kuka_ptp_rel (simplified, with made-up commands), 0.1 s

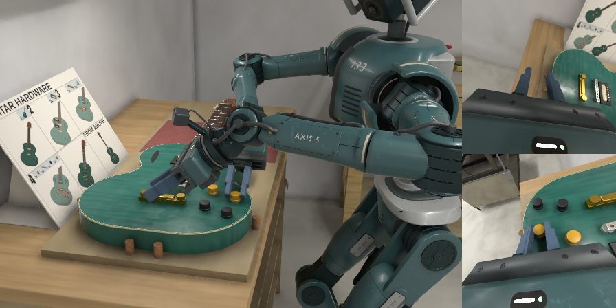R joints 81 14 -97 104 -122 31 26, 395 182 90, 16 80 -57, 98 -20 0, 23. L joints 123 82 -121 113 70 -42 -147, 541 377 198, 79 -12 -61, -15 -99 0, 31. Torso joints 382. Base. Camera 410 1197 616, 0 -92 -39, -100 0 1

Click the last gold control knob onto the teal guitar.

R: PTP_REL {A1 -0.17, A2 0.05, A3 0.05, A4 0.02, A5 -0.31, A6 -0.11, A7 0.05}
R: GRIP(32.9)
